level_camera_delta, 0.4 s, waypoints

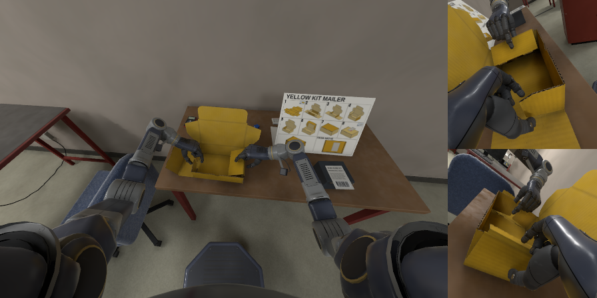R 91 602 390, -45 89 6, -86 -46 22, 32, tips 15 15 124, 15 82 126, 6 43 77, -10 40 66, -21 39 59. L -137 615 410, 20 95 -24, -98 20 -4, 24, tips 15 -19 124, 15 -74 125, 6 -43 74, -10 -40 66, -21 -39 59. Base. Head 0 52. Camera 665, 0 78 62, 100 0 0

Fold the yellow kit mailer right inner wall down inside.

R499504500499499499501t500500500i500500500m500500501r500500500l500500499 L499505498498499501501t500501500i500499500m500500500r500499502l500500500 B500500500
